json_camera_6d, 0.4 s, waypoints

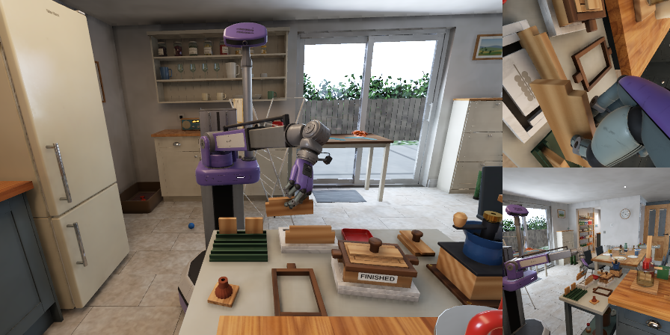R 119 108 763, -51 74 45, 4 54 -84, 8, tips 16 35 122, 23 59 122, 7 56 123, -8 29 64, -17 31 57. Base. Camera 458, -2 -96 -28
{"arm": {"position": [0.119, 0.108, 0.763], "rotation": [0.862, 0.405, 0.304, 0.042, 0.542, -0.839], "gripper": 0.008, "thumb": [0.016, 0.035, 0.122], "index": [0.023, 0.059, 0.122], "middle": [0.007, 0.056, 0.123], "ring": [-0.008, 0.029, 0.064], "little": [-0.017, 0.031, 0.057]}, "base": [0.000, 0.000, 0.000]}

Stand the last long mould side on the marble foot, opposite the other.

{"arm": {"position": [0.177, 0.139, 0.781], "rotation": [0.879, 0.325, 0.348, 0.077, 0.625, -0.777], "gripper": 0.000, "thumb": [0.015, 0.046, 0.118], "index": [0.022, 0.056, 0.121], "middle": [0.006, 0.048, 0.119], "ring": [-0.008, 0.029, 0.063], "little": [-0.017, 0.031, 0.057]}, "base": [0.000, 0.000, 0.000]}
